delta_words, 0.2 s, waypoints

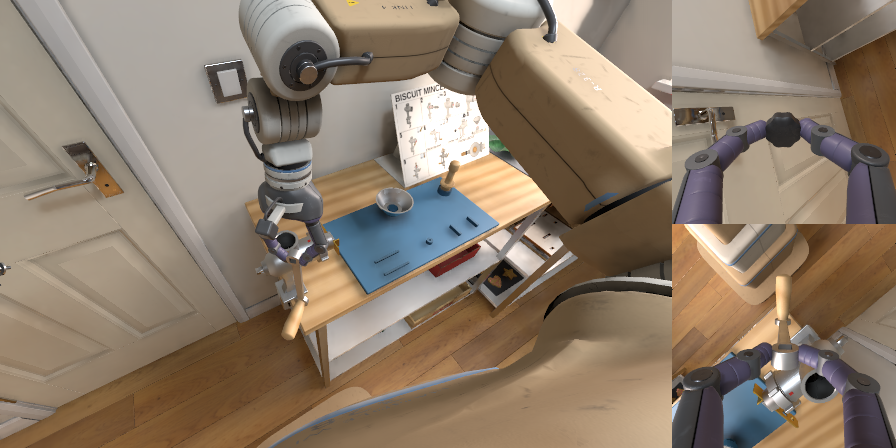R -68 372 254, -5 99 -14, -96 -1 27, 17, tips 0 -16 145, 0 18 146. L -491 326 196, 20 72 67, 19 64 -74, 23, tips 0 19 145, 0 -20 146. Base. Head -29 49. Camera 623, 0 75 66, 100 0 0

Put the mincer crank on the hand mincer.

R left 2 down 2 near 1 tipnear 1 cw 1 close 15t500523489i500466482 L right 0 tipaway 0 close 15t500476489i500535482 B500500500
